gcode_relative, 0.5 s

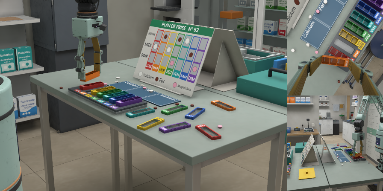R 679 474 87, 0 2 -100, -92 -40 -1, 105. Base. Camera -242 -1112 546, 58 76 -30, 79 -61 -1

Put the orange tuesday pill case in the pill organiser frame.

G91 G1 X-7.3 Y-63.3 Z-24.1 A-0.2 B-0.4 C-21.0 S96.3
